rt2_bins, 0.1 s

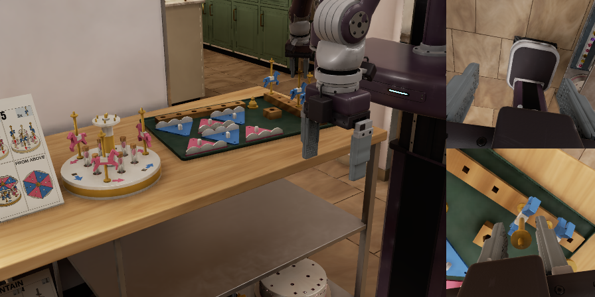R -258 -654 957, -14 -10 -99, -61 79 0, 36. L 438 167 1108, 0 0 -100, 0 -100 0, 94. Base. Camera 1020 697 1466, -52 -75 -40, -82 58 -2

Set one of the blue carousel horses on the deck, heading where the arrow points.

0 128 128 128 128 128 128 159 128 128 128 128 128 128 0 128 128 128
